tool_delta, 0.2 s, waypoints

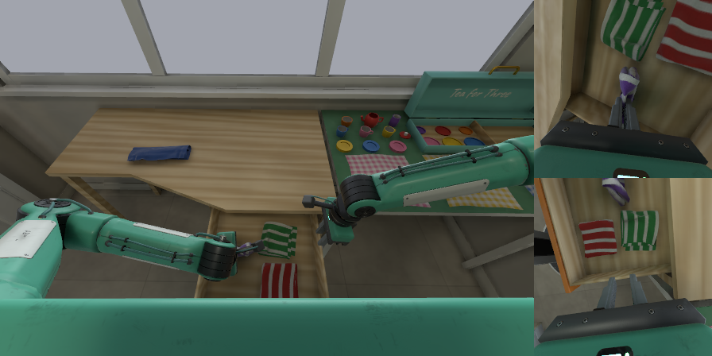R 156 585 243, -20 98 -3, 0 3 100, 25. L -108 674 237, 1 91 42, 7 42 -90, 5. Base. Head 0 52. Camera 1395, 0 79 61, 100 0 0

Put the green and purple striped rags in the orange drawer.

R500500500500500501500 L499513501498500500495 B500500500 E499500
